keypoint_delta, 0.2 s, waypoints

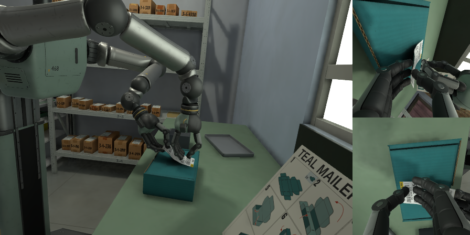R 54 296 717, -1 100 0, -99 0 17, 7, tips 0 -13 145, 23 11 146, 0 11 146, -23 12 147. L -20 295 768, 66 62 -42, 62 -77 -17, 0, tips 0 9 144, 23 -6 146, 0 -6 146, -23 -6 145. Base. Camera 1218, 2 23 97, 100 -7 0

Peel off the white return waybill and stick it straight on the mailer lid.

R503512529498499500507500499t500500500i500500500m500500500r500499499 L500500500500500500500500500t500499499i500500500m500503499r500500500 B500500500
